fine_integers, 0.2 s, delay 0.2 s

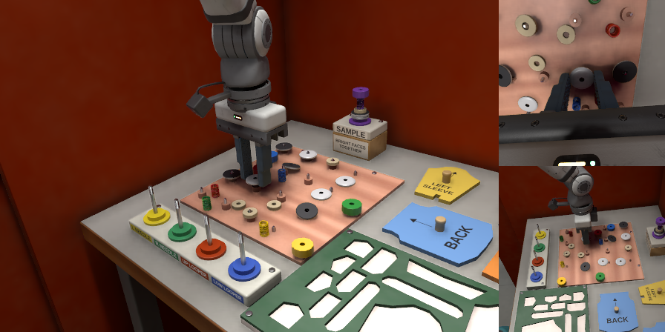R 628 -74 29, 0 0 -100, 53 85 0, 31. Base. Camera 7 -243 368, 86 25 -45, 23 -97 -9
62829,-7434,2933,8717,30148,27,3078,0,0,0

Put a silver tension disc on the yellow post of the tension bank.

60016,-4332,7967,8719,30155,25,2255,2,0,0
